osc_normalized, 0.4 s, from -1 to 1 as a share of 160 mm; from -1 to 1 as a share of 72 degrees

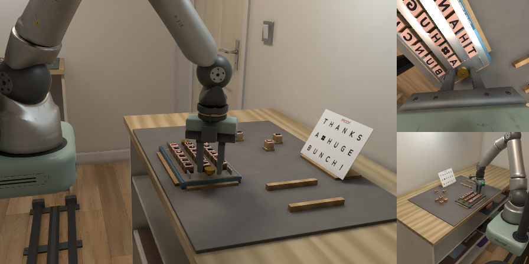R 434 -180 48, 0 1 -100, 88 -47 0, 34. Base. Camera 138 -979 411, 30 90 -31, 95 -31 3

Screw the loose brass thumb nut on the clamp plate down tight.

[0.000, 0.000, 0.000, -0.001, 0.000, 0.548, 0.29, 0.000, 0.000, 0.000]
